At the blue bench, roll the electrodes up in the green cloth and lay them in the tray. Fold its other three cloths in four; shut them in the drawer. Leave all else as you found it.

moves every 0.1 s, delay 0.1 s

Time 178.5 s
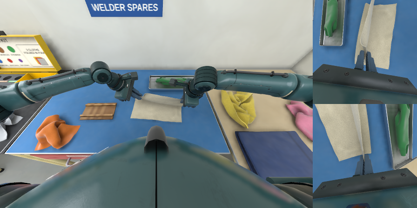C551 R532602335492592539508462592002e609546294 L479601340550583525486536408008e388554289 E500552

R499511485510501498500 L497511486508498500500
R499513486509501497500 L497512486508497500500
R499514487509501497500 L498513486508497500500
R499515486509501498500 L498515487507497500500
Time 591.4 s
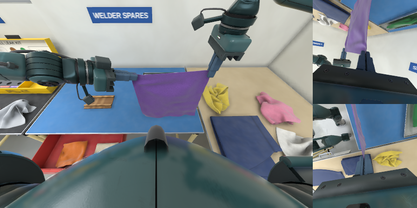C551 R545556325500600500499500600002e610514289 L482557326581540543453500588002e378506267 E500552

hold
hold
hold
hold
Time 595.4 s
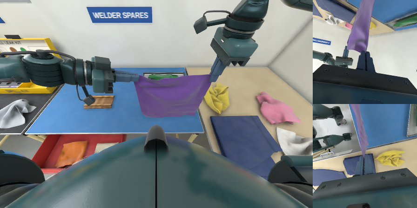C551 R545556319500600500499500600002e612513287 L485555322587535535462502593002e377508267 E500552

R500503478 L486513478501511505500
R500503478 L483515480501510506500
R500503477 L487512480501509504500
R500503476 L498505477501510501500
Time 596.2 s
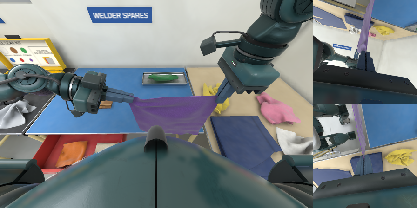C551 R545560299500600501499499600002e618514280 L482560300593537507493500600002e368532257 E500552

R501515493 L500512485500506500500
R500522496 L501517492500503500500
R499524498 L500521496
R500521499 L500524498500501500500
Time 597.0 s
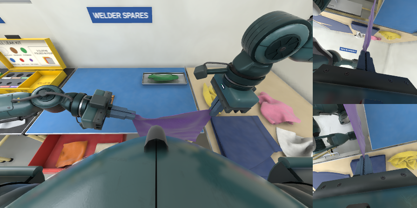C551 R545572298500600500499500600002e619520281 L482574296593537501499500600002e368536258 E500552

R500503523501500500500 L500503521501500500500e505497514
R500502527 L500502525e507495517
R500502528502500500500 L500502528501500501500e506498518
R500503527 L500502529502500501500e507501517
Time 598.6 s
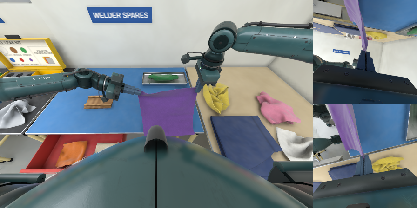C551 R545584336500600506499494600002e610524293 L482585334593537503499494600002e380541282 E500552

R500513517 L500513518
R500513516 L500513517502500501500
R500514516501500500500 L500515517
R500515516 L499516517
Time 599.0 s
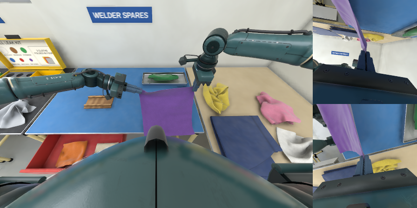C551 R545590343500600507499493600002e607527296 L482591342592539504499492600002e384545286 E500552

R500515516502500500500 L500516516501500501500
R500515516 L500515516e510505509
R500515516 L500516516501499501500
R500516515501500500500 L500517517501499502500
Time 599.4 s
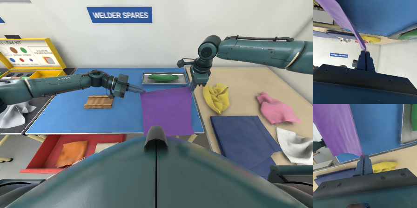C551 R545596350500600509499491600002e604530299 L482598349592539504499491600002e388549290 E500552

R500516515502500500500 L499516516502500502500
R500516516 L499516516
R500515516502500500500e493506505 L500516516502499501500
R500516515502499500500e494505504 L500517515501499502500
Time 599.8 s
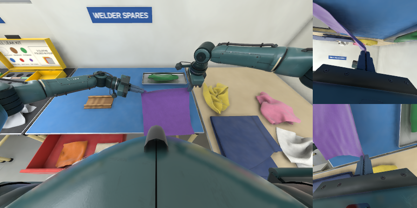C551 R545603357500599511500489599002e601534301 L481605356591541505499489599002e393552294 E500552

R500514513e494506504 L500515515502500502500
R500513512501500500500e494506504 L500514513
R500510510 L500511509501500501500
R500507507501500500500 L499507507501499501500
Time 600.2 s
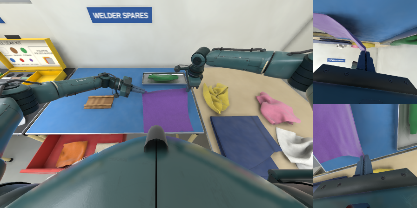C551 R545610362500599513499487599002e598537303 L481611362590543506499487599002e399556298 E500552

hold
R500501501501500500500 L500501501
hold
hold
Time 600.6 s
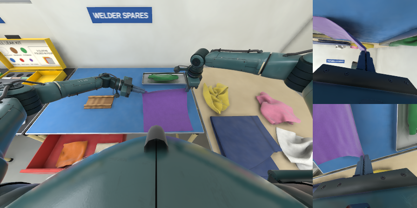C551 R545611363500599514499486599002e597538304 L481612363590543507499486599002e400557298 E500552

R500499496502500500500 L500500496501500501500
R501499491504500500500 L500499491503500501500
R502498485506500500500 L500498486505500501500
R501498482507500500500 L501498482507500502500
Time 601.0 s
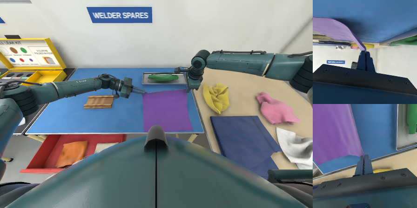C551 R545611361500598518499482598002e599537303 L481612360589544509499483599002e399557297 E500552

R501498481508500500500 L501499480507500502500
R501499481508500500500 L501499480507500501500
R501501480508500500500 L501501481507500501500
R502502480508500500500 L501501481507500501500
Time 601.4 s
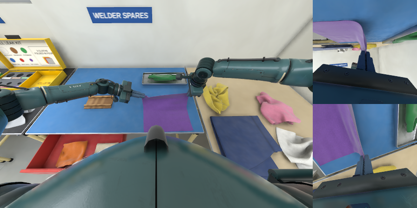C551 R546610353500596529499471596002e606536298 L482612352588545513499473596002e392556292 E500552

R502503480508500500500e512500489 L502502480506500500500
R502503480508500500500 L502503480506500500500
R501504481508500500500 L501504481506500500500e491503489
R502505480508500500500 L501504481506500500500e491502489
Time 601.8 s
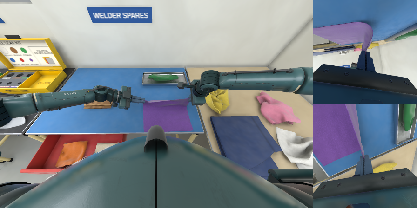C551 R546611344500591541499459591002e611537293 L483613344588544518499464593002e387556287 E500552

R502505481507500500500 L502505480505500500500e492503489
R502506481507500500500 L502505480504500500500e494505490
R502507481506500499500 L502506481503500500500e494503491
R502508481506500500500 L501507481502500501500
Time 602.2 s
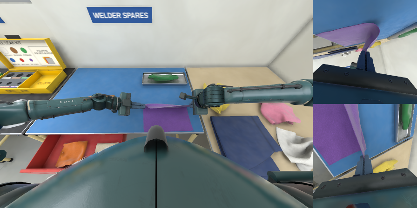C551 R547613336500586550499450586002e615540289 L484615335588543521499457590002e383558282 E500552

R502509482506500500500 L502508481502500501500
R502510482505500500500 L502508481502499501500
R501510482505500499500 L501509481502499501500
R501511482505500499500 L501509482502500501500
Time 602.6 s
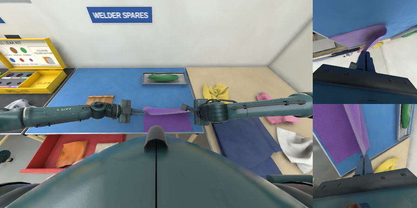C551 R548617328499582557499443582002e618544286 L484618327587544523499455589002e381559279 E500552

R501511483505500500500 L501510483502500501500
R501511483505500500500 L501510483503500501500
R501512483504500500500e500511497 L501511483503500500500
R501513484503500500500e499510498 L501511484503500500500
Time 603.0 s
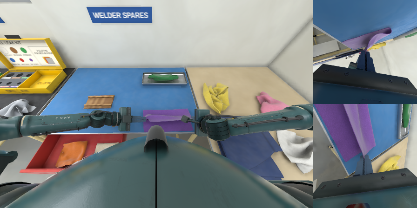C551 R548622320500578563499437578002e618550283 L485622319586544525499451587002e380562275 E500552

R501513486503500500500 L501511486503500500500
R501512488503500500500 L501510488503500500500
R501509491502500500500 L501508491
R501506494 L500506494501500500500
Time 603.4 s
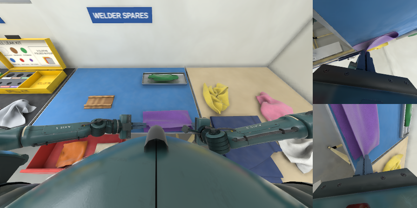C551 R549627315499575566499434575002e618555282 L485627314586543527499448585002e379567269 E500552

R500503497501500500500 L500503497
hold
hold
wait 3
R500499502500500500511 L500499502500500500511
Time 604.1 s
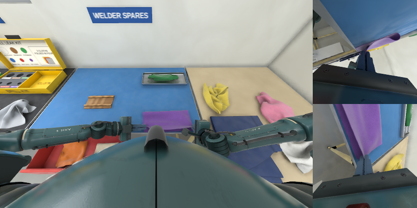C551 R549628313499574567499433574002e618557282 L485628312586543527499447585002e379569268 E500552

R500497503500500500518 L500498504501500500518
R500497504 L500498504
R500497502 L500498503500500500500
R502498496498500500500 L497498498
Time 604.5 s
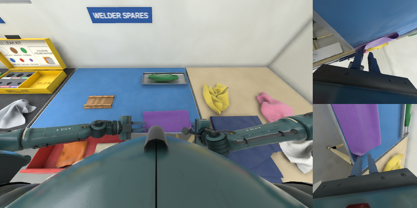C551 R549627314499574567499433574020e618556282 L485628314586542527499447585020e379569268 E500552

R503499489495500500500 L494499493
R505500487493500500500 L489498489499498500500
R506499489490501500500 L485496489498497499500
R508496493488502501500 L481494491497494498500
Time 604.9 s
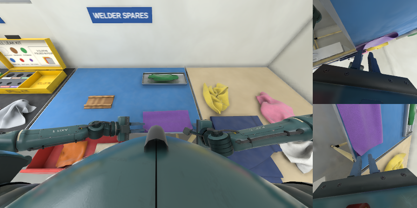C551 R550627311499578562499438578020e620554280 L483627311586543528498447585020e377567265 E500552

R509494495488502501500 L480492493495491497500
R509493496488502501500 L482490495495489497500
R507492498488503502500 L485490499495489497500
R505491500490506503500e503485498 L487490501494489498500
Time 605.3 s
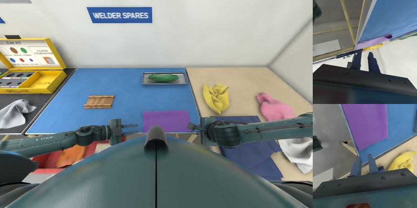C551 R554625308500588548502452588020e623548277 L475624308584542535486453587020e373565254 E500552

R504490502491509503500 L488490501494488498500
R503490503491509503500 L489489501494488498500
R503489506491509503500 L490489501494489498500
R502489508492509503500 L491489502494489498500
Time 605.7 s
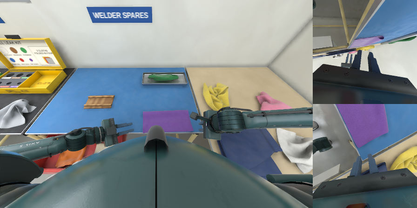C551 R555620309501594535514466593020e624543276 L469619308578543546470461587020e370561248 E500552

R501488509492509503500 L493489501494489498500
R501488509492508502500 L495490501495490499500
R500490509493507502500 L496491501496491499500
R500492508495506502500 L497493501497493499500
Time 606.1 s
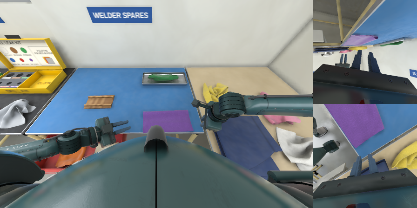C551 R556615313501598521528479594020e624538278 L466614309570546555454470584020e368557245 E500552

R500494506497504501500 L499495500497496499500
hold
L500499501500499500500
hold
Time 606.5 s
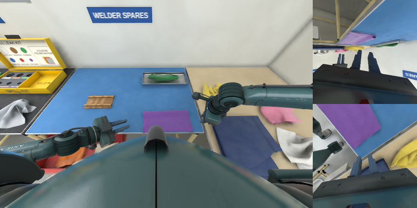C551 R556613315500598518533483593020e623538278 L465612309568547557450473582020e368556245 E500552

hold
R500500501499502501500 L498500503498497500500
R499501501499504501503 L496499506496493500503
R499501502499506501500 L494499510494489500500
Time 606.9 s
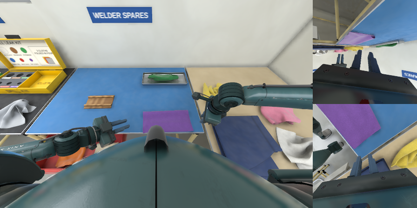C551 R556613315500599517534484593020e623538278 L465612310567547558448474581020e368556245 E500552

R498501503499507501500 L492499512493486499500
R498501503499508501500 L491498513492485499500
R497501502499508501500 L490498513491484500500
R497501502499508501500 L490499512491484500500
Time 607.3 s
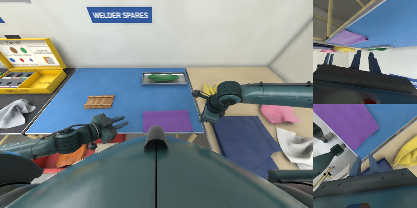C551 R555613316500599516544486589023e622538280 L462611314555553564433483572023e369557247 E500552

R498502502499508502500 L490499511491484500504
R498502503499508502503 L490499510491485500500
R498502503499508501504 L490499509492485500500
R497502503499508501500 L490499509492484499500
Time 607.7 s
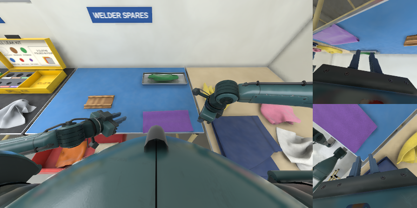C551 R554614317500599514554488583023e621539281 L457611319540562568418491556027e370559250 E500552

R498502502499508501500 L490499508491484499500
R498502502498508502500 L490499506491484500500
R498502502498508502500 L490499505491485500505
R497503503499508501500 L490499504492485500500
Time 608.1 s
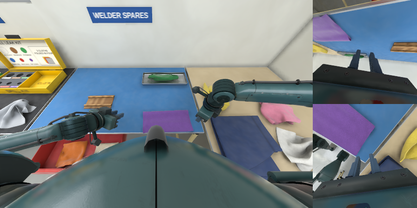C551 R553615318500599512564491576027e620540283 L453611322524570567407498536027e372563255 E500552

R497503503499508501503e497498505 L490499504492484499505
R498502503499508501500 L490499503492483499500
R498502502499508501503 L490499503493484499500
R498503502499508502500 L489499503493484499500
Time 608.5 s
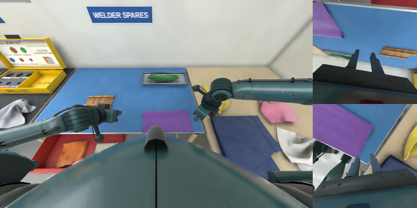C551 R552616319499599510573493568030e619539284 L449610324510578562401502513034e375566259 E500552

R498503503499508502500 L489499503493483499504
R498503503499508501500 L490499502492484499500
R498503502499508501500 L490498502493484499500
R498503503498508501500 L490499501493484499500
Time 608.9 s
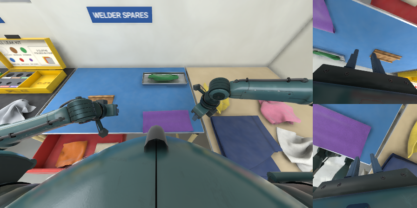C551 R551617320498600509581496559031e618540285 L444609325498584554401504489038e377568264 E500552

R498503503498508501503 L490499500492484499504
R498503503498508500500 L490499500492484499500
R498503503499508500500 L491500500493484499500e508507508
R497503503499508501500 L491500499493484499500e508507507
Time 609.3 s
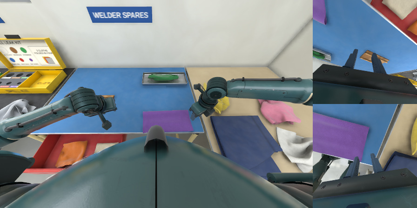C551 R550618321498600507587498549034e617541287 L440609325487590543406503465042e380570269 E500552

R497503503499508501500 L491500498493483498504
R498504503498508501500 L491500499494484497500
R498504503498508501500 L492501499495484496500
R497504503499508501500 L492501498496484495500
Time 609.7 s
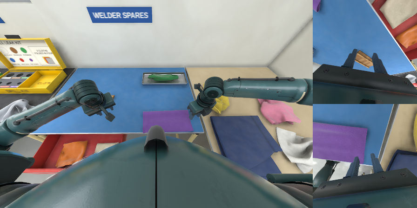C551 R549620323498600505593500538034e615543289 L436609324482594530418502443046e383572271 E500552

R498504503499508500503 L493501498497484493503
R498505503499508500500 L493500498498484493500
R498505503498508501500 L493500497498484493500
R498506503498508501500 L494501497498484493500
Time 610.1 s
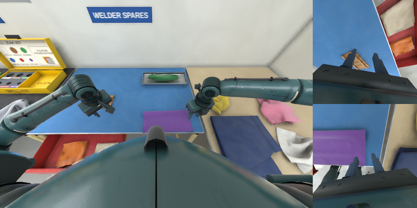C551 R548622324498600503596501526037e614544290 L433609324484596521434506425049e382573269 E500552

R498506502499508501500 L494501497498484493503
R499506501499508501500 L494500497498483493500
R500506502499508501500 L494501496498484493500
R499508501499507500500 L494501495498484493500
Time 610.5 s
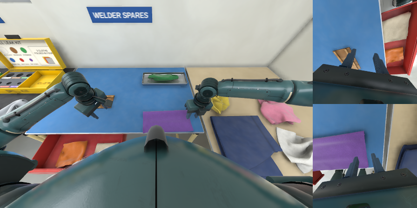C551 R548625325497600501599503513037e613546291 L430609322491599514458509410052e380572265 E500552

R499509500499506500500 L494501495498484493503
R500511500 L494501495498484493500
R501513501 L495501495498484493500
R500514501 L495501495498486493500
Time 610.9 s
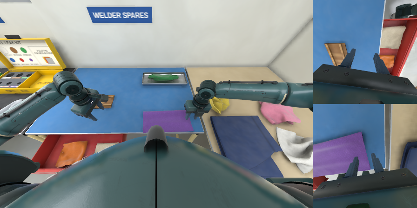C551 R548628325496600500600504506037e612548291 L428610320497599511479510403055e378572262 E500552

R500513500e496503503 L495501496499488494500
R500510500 L497501497499490496500
R500507501 L498500498499493497500
L499500499
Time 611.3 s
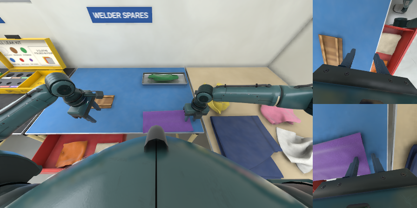C551 R548633326496600500600504506037e611550292 L426610318504600509498509400055e376570258 E500552

hold
hold
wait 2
R500503500500500500496
R499503500
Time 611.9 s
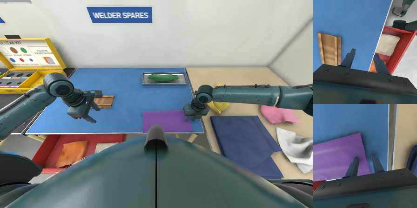C551 R547634326496600500600504506037e611550292 L426610318505599509501509400055e376570257 E500552

R498503500500500500491
R498503500
R499503500500501499495
R499503500
